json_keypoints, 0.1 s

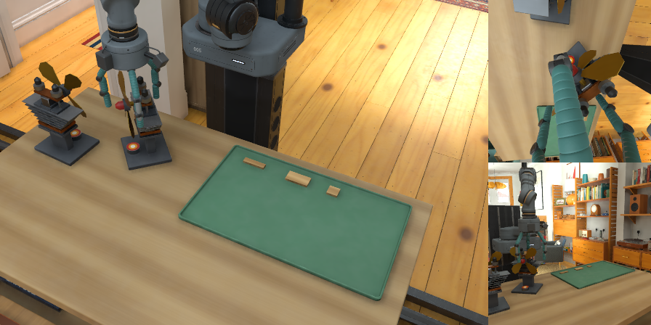R 456 -23 166, 0 0 -100, -69 -72 0, 122. Base. Camera 1232 650 899, -67 -32 -67, -46 89 3
{"arm": {"points": [456.1, -23.6, 286.4, 504.3, 27.8, 166.2, 406.8, -74.8, 166.5]}, "base": [0.0, 0.0, 0.000]}

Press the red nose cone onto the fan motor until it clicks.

{"arm": {"points": [455.3, -24.2, 292.4, 503.5, 27.3, 172.2, 406.0, -75.4, 172.5]}}
